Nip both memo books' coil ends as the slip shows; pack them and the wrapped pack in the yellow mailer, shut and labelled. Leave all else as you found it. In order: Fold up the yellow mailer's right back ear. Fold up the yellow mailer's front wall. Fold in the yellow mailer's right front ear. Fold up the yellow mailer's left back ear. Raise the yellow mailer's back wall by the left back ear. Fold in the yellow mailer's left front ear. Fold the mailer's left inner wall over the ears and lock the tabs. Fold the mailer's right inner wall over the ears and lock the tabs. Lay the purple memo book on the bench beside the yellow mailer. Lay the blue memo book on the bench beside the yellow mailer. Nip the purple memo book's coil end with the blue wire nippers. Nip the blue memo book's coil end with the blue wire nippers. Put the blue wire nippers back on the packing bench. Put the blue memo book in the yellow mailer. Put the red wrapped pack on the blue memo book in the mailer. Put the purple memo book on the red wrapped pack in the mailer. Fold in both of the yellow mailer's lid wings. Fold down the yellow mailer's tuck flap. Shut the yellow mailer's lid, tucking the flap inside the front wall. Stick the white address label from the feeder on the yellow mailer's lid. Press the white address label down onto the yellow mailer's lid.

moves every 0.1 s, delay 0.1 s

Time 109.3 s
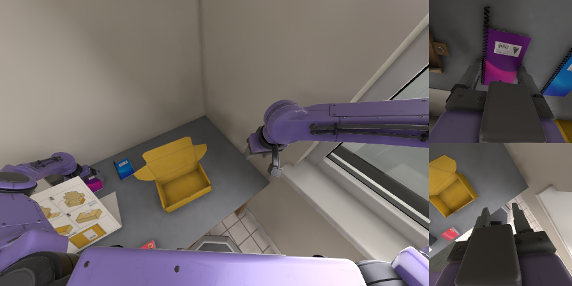C552 R538605319497597526599500513050e608523264 L337687327500600500582500557080e380581276

L500500499500500500492
hold
L500500500
hold
L500500500500500500493
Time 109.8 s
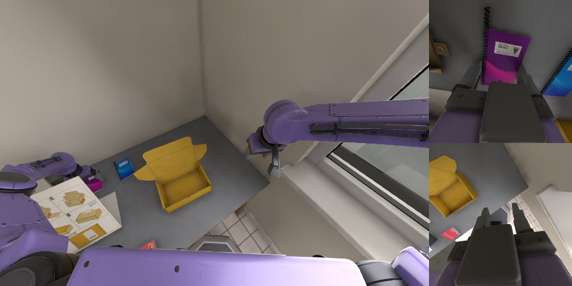C552 R538605319497597526599500513050e608523264 L337687327500600500582500557078e380581276

L501500500500500500504
hold
hold
L500500500
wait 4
L500499500
hold
hold
hold
L501484501
L503470502
L513460509500501500500e488469484
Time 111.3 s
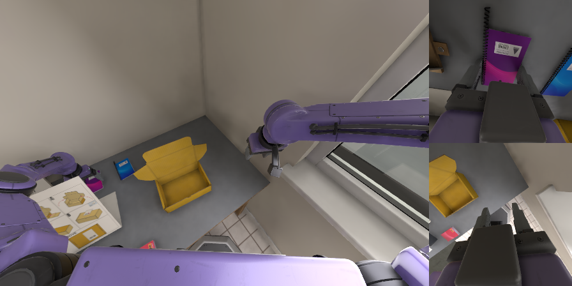C552 R538605319497597526599500513050e608523264 L337686327500600500582500557078e380580275

Re500500500 L526461515e492470487
L539464524500502500500
L546466529
L550468532500502500500
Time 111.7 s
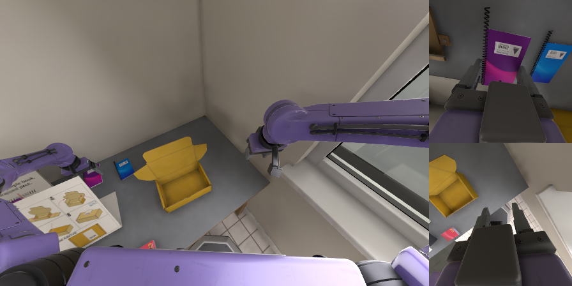C552 R538605319497597526599500513050e608523264 L344673331500600501583500556078e377570271

L552468531499502500500
L551471524
L550473514500502499500
L548478500e501478493
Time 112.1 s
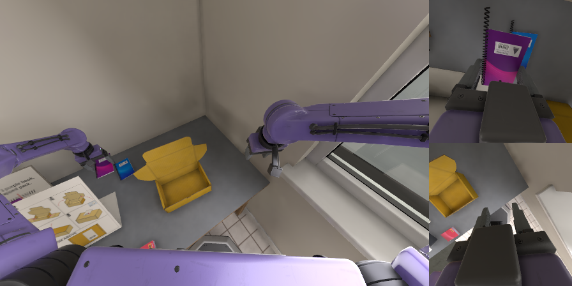C552 R538605319497597526599500513050e608523264 L361663341499600500584501554078e380561274

L546482488e497478484
L544487472e493480476
L543491460e492480471
L542494451e493479468
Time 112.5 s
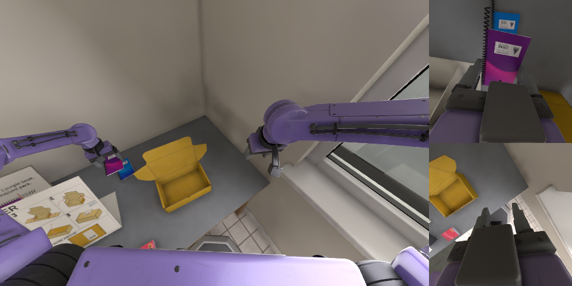C552 R538605319497597526599500513050e608523264 L377656339500600501585500553078e380553270

L542496446e497476470
L542496444e507466479
L542496443e521454492
L541496443e535445505
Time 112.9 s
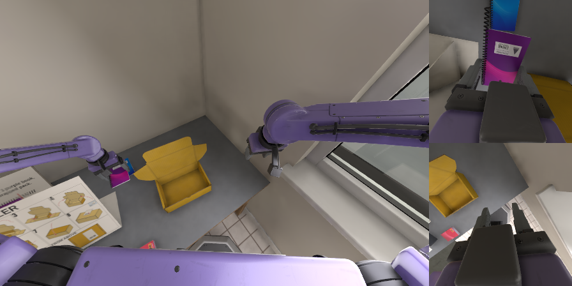C552 R538605319497597526599500513050e608523264 L391654323500600501585499553078e379544260

L540497444e546445515
L537504449499501500500e548457525
L533514456499502500500e546473534
L526526467499504500500e539494545
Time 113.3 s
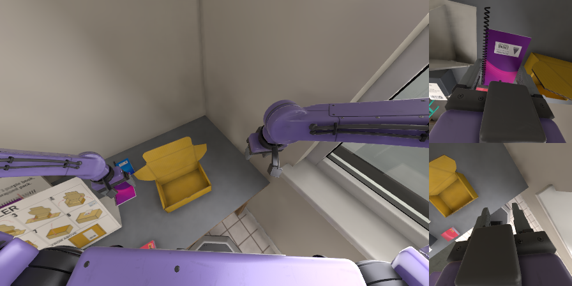C552 R538605319497597526599500513050e608523264 L405653304500600501585500553078e392526263

L521535477499505499500e533510551
L518542484499506499500e498531536
L518548487499507499500e467551518
L515551490501506499500e449563503
